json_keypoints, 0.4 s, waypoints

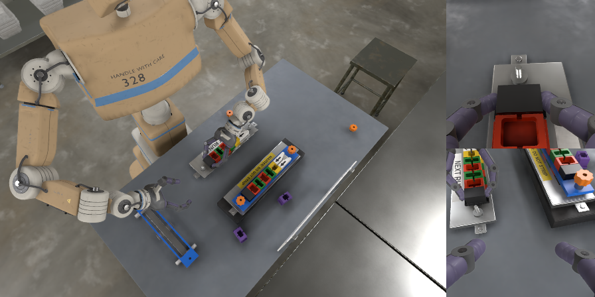R 420 -123 125, 9 76 -65, 99 -11 0, 68, tips 0 -43 146, 0 42 146. L 338 48 33, 10 -77 -63, -99 -13 0, 34, tips 0 25 145, 0 -26 146. Base. Camera 776 -220 1062, -38 29 -88, 60 80 0
{"right": {"points": [409.2, -214.1, 202.2, 376.0, -118.0, 124.7, 463.6, -128.1, 124.9], "thumb": [0.0, -42.8, 145.7], "index": [0.0, 42.1, 146.5]}, "left": {"points": [325.9, 140.1, 109.2, 311.2, 44.2, 33.5, 365.1, 51.5, 33.4], "thumb": [0.0, 24.7, 145.1], "index": [0.0, -26.4, 145.9]}, "base": [0.0, 0.0, 0.000]}

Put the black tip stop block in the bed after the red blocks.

{"right": {"points": [409.2, -214.2, 202.1, 376.0, -118.1, 124.6, 463.9, -128.2, 124.8], "thumb": [0.0, -42.1, 145.7], "index": [0.0, 42.5, 146.5]}, "left": {"points": [326.3, 140.1, 107.9, 309.4, 44.1, 32.1, 367.5, 52.0, 31.8], "thumb": [0.0, 28.2, 145.3], "index": [0.0, -29.7, 146.0]}, "base": [0.0, -0.1, 0.000]}
